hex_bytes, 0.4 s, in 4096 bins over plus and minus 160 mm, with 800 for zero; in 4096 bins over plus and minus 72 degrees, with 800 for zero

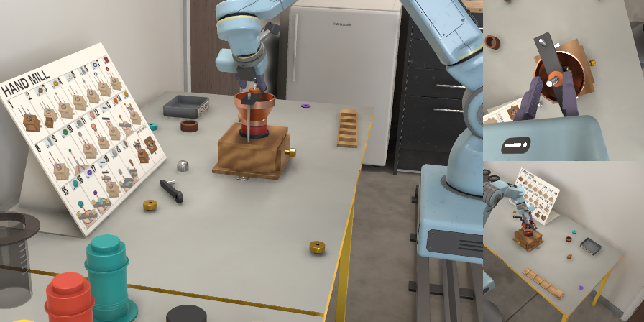R 46 362 1462, 25 80 54, 91 -1 -41, 34. Base. Camera 1312, 1 35 94, 100 -2 0

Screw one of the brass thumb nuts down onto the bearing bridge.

7337DD59D8347BE7BE636800800800
